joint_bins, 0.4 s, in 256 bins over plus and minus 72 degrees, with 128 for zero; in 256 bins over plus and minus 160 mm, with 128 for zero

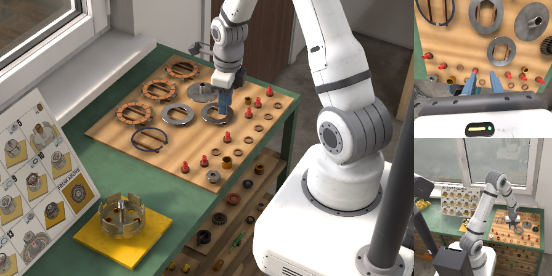R joints 27 34 123 1 22 -41, 443 -197 100, 0 1 -100, 21 -98 -1, 31. Torso joints 532. Base. Camera -191 1011 1192, 37 -65 -66, -86 -51 2

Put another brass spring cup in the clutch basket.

145 137 111 128 137 118 71 128 128 128 128
